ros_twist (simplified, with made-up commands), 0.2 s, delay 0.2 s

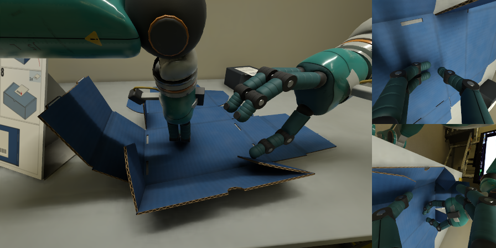R 340 -125 919, -15 84 -53, -8 52 85, 86, tips 0 -52 146, 12 51 147, -12 51 147. L 469 -41 844, 46 -11 -88, 86 -20 48, 13, tips 0 16 145, 12 -14 146, -12 -14 146. Base. Head -7 35. Camera 194 -11 1043, 82 -11 -57, -13 -99 0

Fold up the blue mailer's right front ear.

right_twist: {linear: {x: 0.034, y: -0.046, z: 0.031}, angular: {x: 0.00, y: 0.00, z: 0.00}}
right_gripper: {position: 0.087}
right_thumb: {thumb_x: 0.000, thumb_y: 0.000, thumb_z: 0.000}
right_index: {index_x: 0.000, index_y: 0.000, index_z: 0.000}
right_middle: {middle_x: 0.000, middle_y: 0.000, middle_z: 0.000}
left_twist: {linear: {x: 0.000, y: 0.000, z: 0.000}, angular: {x: 0.00, y: 0.00, z: 0.00}}
left_gripper: {position: 0.033}
left_thumb: {thumb_x: 0.000, thumb_y: 0.000, thumb_z: 0.000}
left_index: {index_x: 0.000, index_y: 0.000, index_z: 0.000}
left_middle: {middle_x: 0.000, middle_y: 0.000, middle_z: 0.000}
cmd_vel: {linear: {x: 0.000, y: 0.000}, angular: {z: 0.00}}
head: {pan: 0.00, tilt: 0.00}
